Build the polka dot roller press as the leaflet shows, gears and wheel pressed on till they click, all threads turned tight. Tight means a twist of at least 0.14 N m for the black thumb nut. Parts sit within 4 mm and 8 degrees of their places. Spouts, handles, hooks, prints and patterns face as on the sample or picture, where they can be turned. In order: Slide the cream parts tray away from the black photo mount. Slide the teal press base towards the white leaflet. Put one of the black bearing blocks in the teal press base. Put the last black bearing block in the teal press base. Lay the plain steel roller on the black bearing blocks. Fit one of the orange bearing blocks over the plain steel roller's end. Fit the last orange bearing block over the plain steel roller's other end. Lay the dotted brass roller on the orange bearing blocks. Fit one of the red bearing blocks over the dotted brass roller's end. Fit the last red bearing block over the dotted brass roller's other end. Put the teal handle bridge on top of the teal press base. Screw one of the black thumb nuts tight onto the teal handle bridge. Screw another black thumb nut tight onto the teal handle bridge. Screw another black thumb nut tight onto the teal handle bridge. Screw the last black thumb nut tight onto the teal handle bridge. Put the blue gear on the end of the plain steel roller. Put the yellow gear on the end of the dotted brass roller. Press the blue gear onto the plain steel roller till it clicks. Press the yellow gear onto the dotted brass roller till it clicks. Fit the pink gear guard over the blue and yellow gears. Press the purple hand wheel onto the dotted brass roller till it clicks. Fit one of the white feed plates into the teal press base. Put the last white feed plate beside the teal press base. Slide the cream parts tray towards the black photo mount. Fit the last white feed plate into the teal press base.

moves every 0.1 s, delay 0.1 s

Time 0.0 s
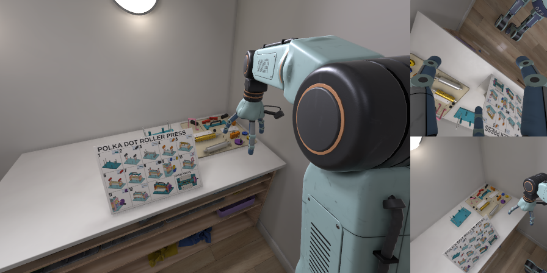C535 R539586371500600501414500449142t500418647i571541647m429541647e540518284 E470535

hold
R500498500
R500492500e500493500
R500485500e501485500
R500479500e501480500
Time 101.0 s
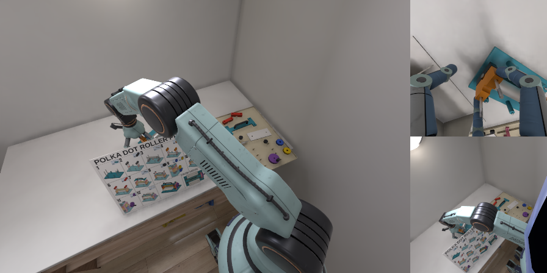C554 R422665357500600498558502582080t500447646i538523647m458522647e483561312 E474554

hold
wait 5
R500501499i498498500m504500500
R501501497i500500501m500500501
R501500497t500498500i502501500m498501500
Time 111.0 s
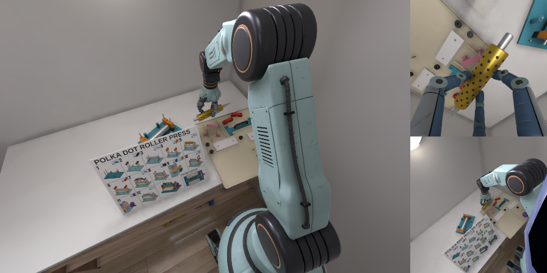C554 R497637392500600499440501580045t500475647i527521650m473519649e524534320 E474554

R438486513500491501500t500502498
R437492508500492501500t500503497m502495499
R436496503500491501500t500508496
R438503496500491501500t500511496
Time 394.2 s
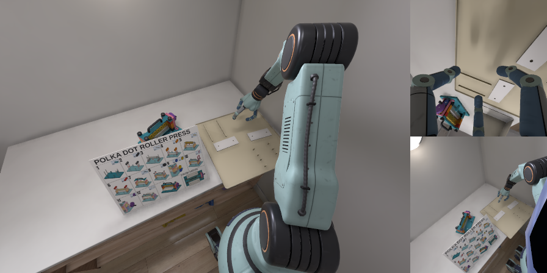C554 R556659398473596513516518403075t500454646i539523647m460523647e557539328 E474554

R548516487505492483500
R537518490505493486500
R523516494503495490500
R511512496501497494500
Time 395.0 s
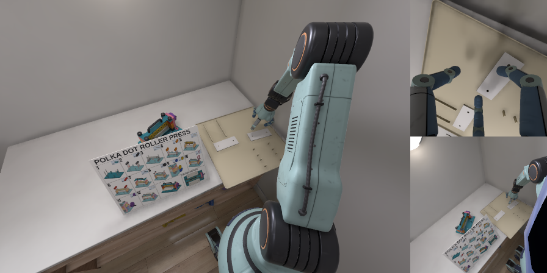C554 R574667393494598519531520407075t500454646i539523647m461523647e561540328 E474554

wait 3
Rt500497501i503501500m497502500
Rt500480501i517510500m483510500
Rt500458495i538522495m462522495
Rt500447483i546527485m454527485
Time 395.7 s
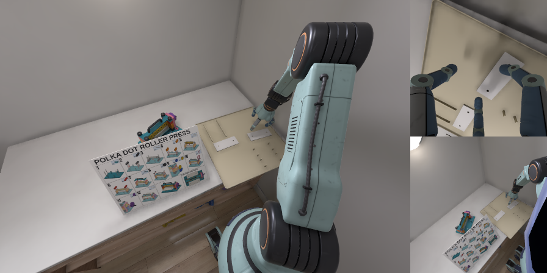C554 R574667393494598519531520407137t500422645i566538646m434538646e561540328 E474554

Rt500460481i538522481m462522481
Rt500479486
Rt500490492
Rt500494494
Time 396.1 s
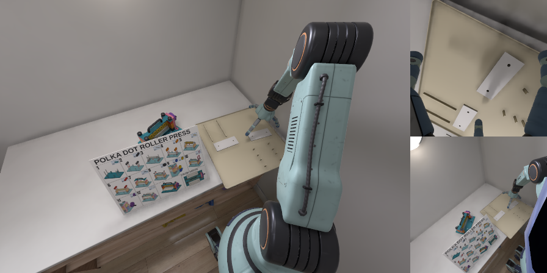C554 R574667393494598519531520407142t500392629i594554630m406554630e561540328 E474554

hold
hold
R502505499t500512509i489493508m511493508
R503509498t500512510
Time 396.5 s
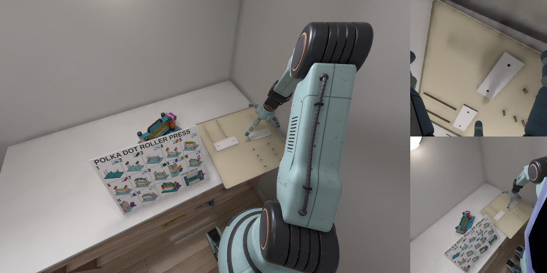C554 R574668393494598519531520407142t500394630i592553631m408553631e561540328 E474554

R503511498t500511509i489494508m511494508
R502511499t500501500i500500499m500501499
R501510500t500509505i490494506m510494506
R501509500t500504503i496498503m504497503
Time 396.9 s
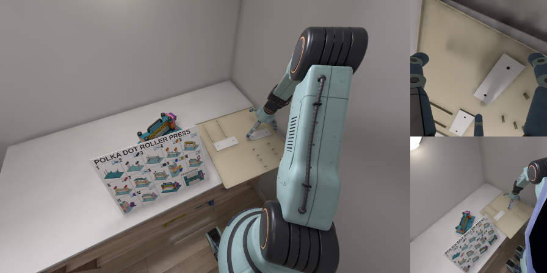C554 R575673393494598519531520407142t500404637i582548638m417548638e562543330 E474554

R500508500t500502502i498499502m503498503
R500508500t500501500i499499501m502499501
R500508500t500514506i481489508m519489508
R500508500t500501501i500500501m500500501
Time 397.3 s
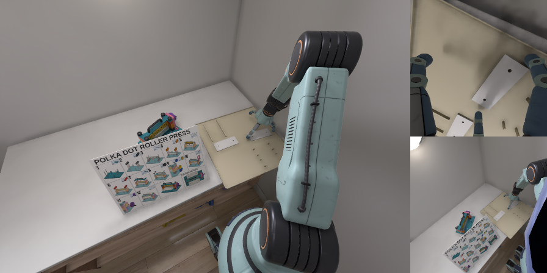C554 R575677393494598519531520407142t500415643i571541645m429540645e562545332 E474554

R500506500t500508504i490494505m510495505
R500505500t500494498i509505496m491506496
Rt500495498m493504496
R499503500500500500500i508505495m492505495
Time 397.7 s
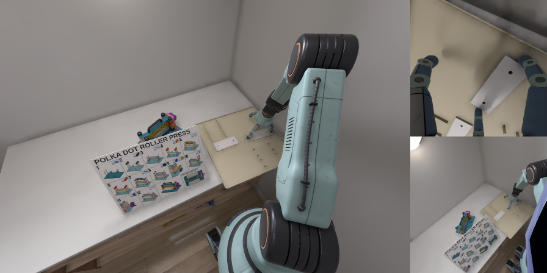C554 R575678393494598518531519407142t500411642i577543643m424544643e563546333 E474554

Rm495503497
Ri504504497m499501499
hold
Ri499500500
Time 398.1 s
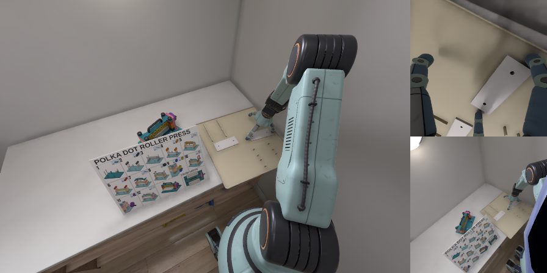C554 R575678393494598519531520407142t500408641i581548639m421546641e562547333 E474554

Ri498498502
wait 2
Ri498498502m508495506
Ri487493508
Ri487493508m510495507
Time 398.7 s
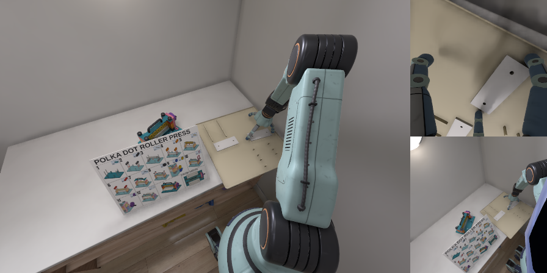C554 R575678393494598518531519407142t500409641i578545643m423544643e562546333 E474554

Ri487493507m513493507
R500501501500500500500m514493507
Ri490495505m513494506
Ri493497504m510495505
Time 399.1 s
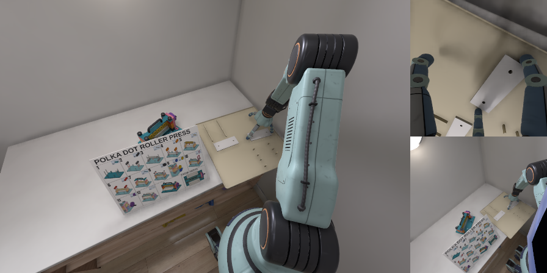C554 R575678393494598518531519407142t500409641i575543645m425542646e562546333 E474554

Ri494497503m508496504
Ri495497502m507496503
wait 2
R500501501
R499499501
R499496502
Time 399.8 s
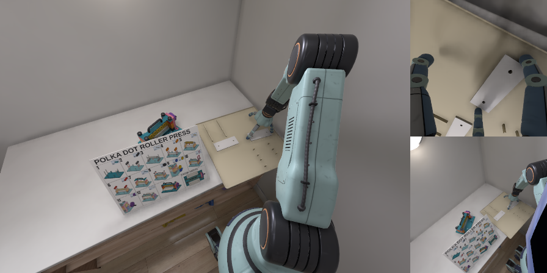C554 R575677392494598518531519407142t500409641i574542646m427541647e562546332 E474554

R497492501500499500500i497499501
R490485500500498500500i497500501m506498503
R480477500500496500500m505499502
R468471501500495500500i496499502m505500502
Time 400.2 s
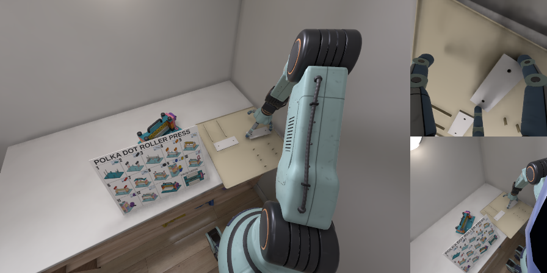C554 R570671393494598518534519408142t500409641i574541646m430539648e559542329 E474554

R457470501500494500500m504501501
R449472502499494500500i495498502
R444475501499493500500
R441478502500493500500
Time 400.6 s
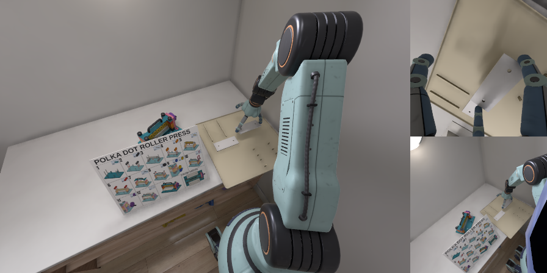C554 R549659393492598517543518411142t500409641i573540646m429540648e548534323 E474554

R440481501499494500500
R441483501499495500500
R441483502500494500500
R440484502500494500500
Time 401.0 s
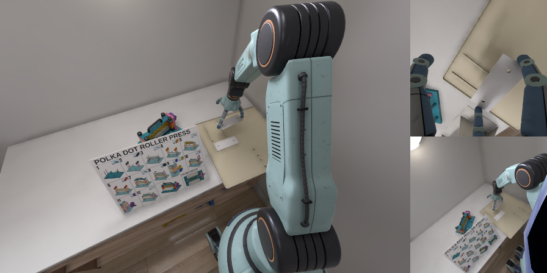C554 R522651394492598516551518416142t500409641i573540646m429540648e536531320 E474554

R439486501500494501500
R439487501499494501500
R438488501499494501500
R439489501500494500500
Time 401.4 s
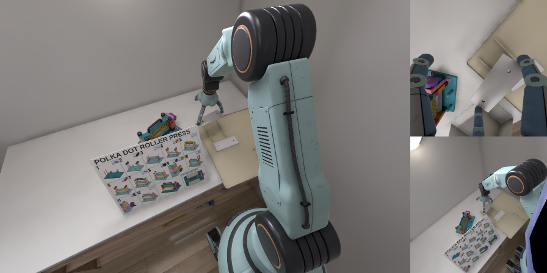C554 R492644394490599514559517421142t500409641i573540646m429540648e525533318 E474554

R438489501500494500500
R438490501500494501500
R439492501500494501500
R438494500500494501500
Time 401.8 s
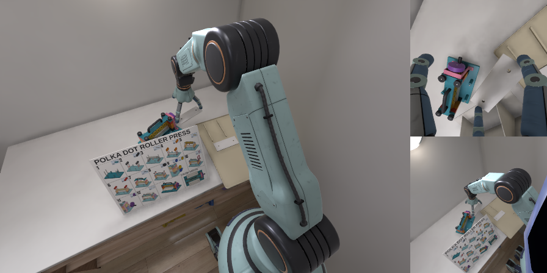C554 R468640394489599513565517426142t500409641i573540646m429540648e513539319 E474554

R438495500500494501500
R438497500500494500500
R439501499500493500500
R441507497501492501500
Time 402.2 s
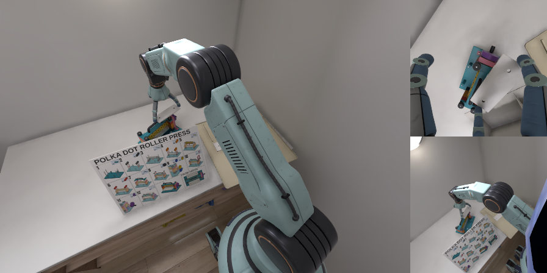C554 R440639394488599511572516432142t500409641i573540646m429540648e499552321 E474554

R445513496501492501500
R456518496500493501500
R470520496500494501500
R483517496
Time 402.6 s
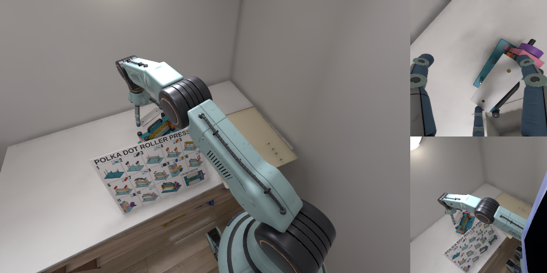C554 R421646391487599510579517441142t500409641i573540646m429540648e488570323 E474554

R493512497501498501500
R498506499
hold
hold
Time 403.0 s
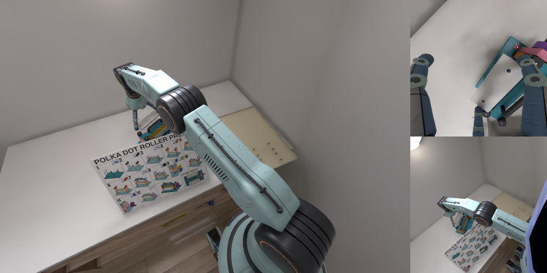C554 R419650391486598511580518442142t500409641i573540646m429540648e487572323 E474554

hold
hold
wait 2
R500498500500500501500
R500496500
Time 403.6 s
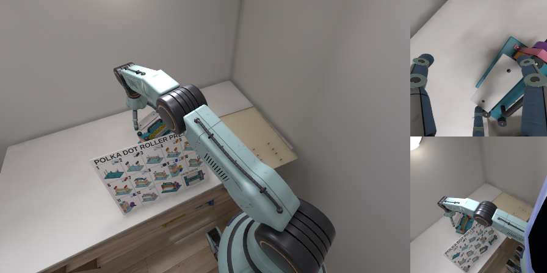C554 R419649391485598511580519442142t500409641i573540646m429540648e488572322 E474554

R501492499500500501500
R501490499501500502500
R501486500502501503500
R502484500502501503500
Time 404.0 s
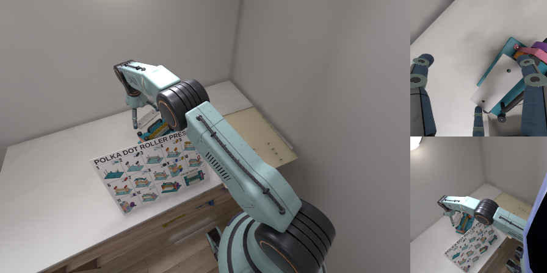C554 R419645391482598513579522442142t500409641i573540646m429540648e489566321 E474554

R501484499501500504500
R501485499501500504500
R501489500
R501495500501500502500
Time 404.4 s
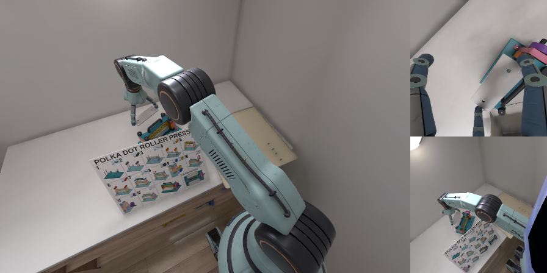C554 R419639390477596514577527442142t500409641i573540646m429540648e492559320 E474554

R500503500
R501508499501500501500
R500513500
R500514500
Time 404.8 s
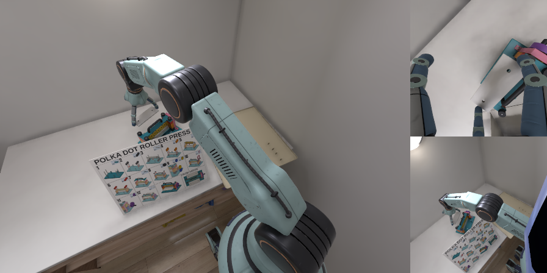C554 R419642390476596516577529443142t500409641i573540646m429540648e492558320 E474554

R500514500
R500512500
R500509500
R500506500
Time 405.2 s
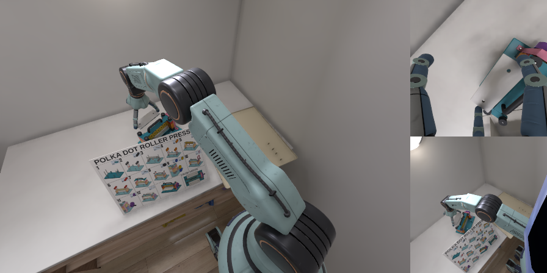C554 R419647391476596516577529443142t500409641i573540646m429540648e492560320 E474554

hold
hold
hold
hold
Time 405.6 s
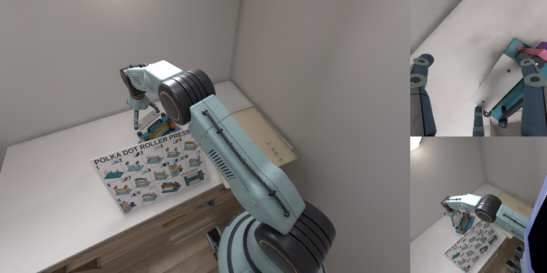C554 R419648391476596516577529443142t500409641i573540646m429540648e491561321 E474554

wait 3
R500506500
R500513499
R500521499500501500500
R500525500
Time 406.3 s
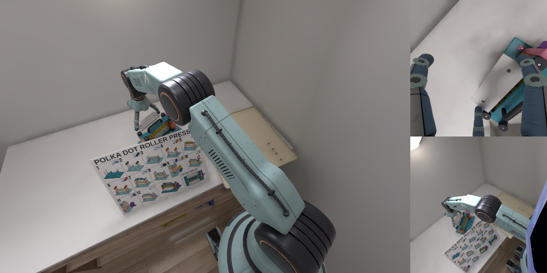C554 R419651390476596516577529443142t500409641i573540646m429540648e491563321 E474554

R500524500
R500518500501500500500
R500512500
R500507500
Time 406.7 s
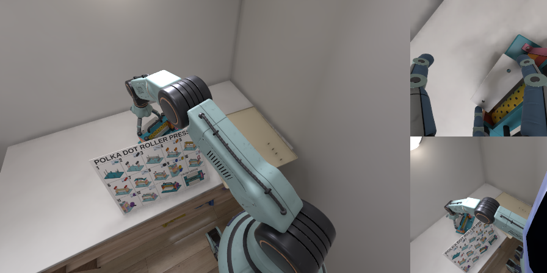C554 R419661390476596516576529442142t500409641i573540646m429540648e490567322 E474554

R500505500
R500504500
R500504500
R500504500
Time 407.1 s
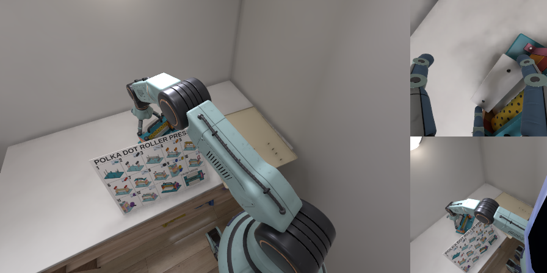C554 R419663390476596517576529442142t500409641i573540646m429540648e489568323 E474554

R500504500
R500503500
hold
hold
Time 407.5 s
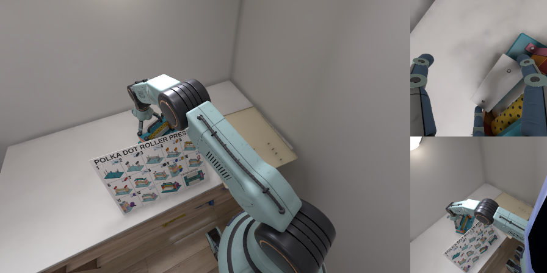C554 R419665390476596517576529442142t500409641i573540646m429540648e489569323 E474554

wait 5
R499500501i498500501m502500501
R498499502i500500501m500500501
R497499502t500498499i502501499m498501499
R497499502t500495497i503502498m497501498
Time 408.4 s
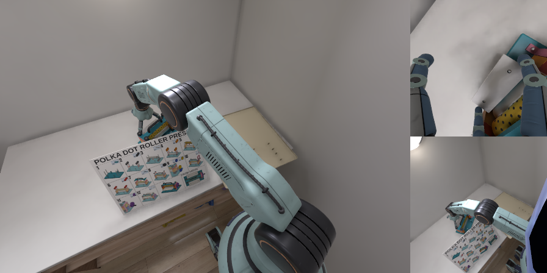C554 R418664391476596517576529442142t500408641i574541646m427542647e489570323 E474554

R498496501t500497498i505503496m495503496
R500492500t500501500i504503496m494504494
R502483501500498500500t500504502i502502498
R503474503500496499500t500504502
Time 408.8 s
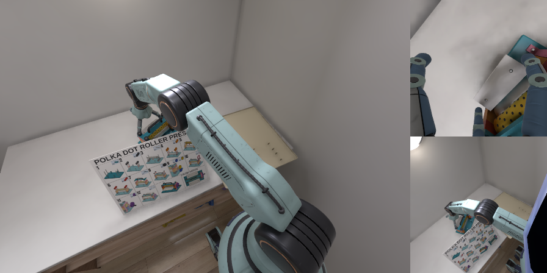C554 R419659392476596516577529444142t500408640i578544642m425544644e489568323 E474554

R507462505500492498500i500501500
R514454506500487496500t500501501
R524451506500482495500t500501501
R533451505500476494500i499500500
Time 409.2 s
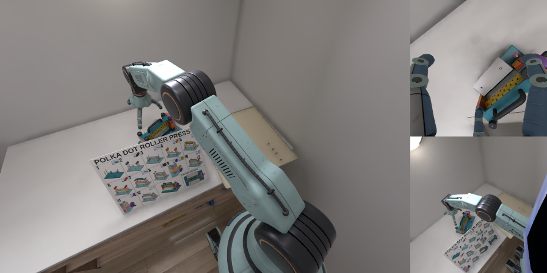C554 R425642394478597513588525459142t500410642i578545642m423545642e494560322 E474554

R543459501500471493500
R552468498500468492500
R558478494499466492500
R561488491498464493500
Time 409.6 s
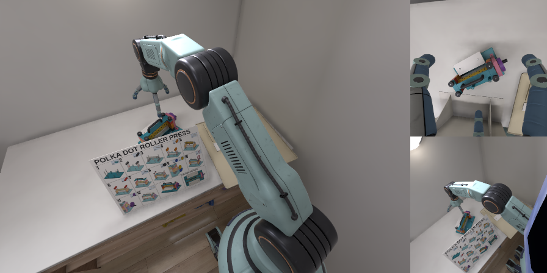C554 R447627393485599504599515505142t500410642i577545642m423545642e505546321 E474554

R562497488497465494500
R562503486496465495500
R562509485496465496500
R561513484496466497500
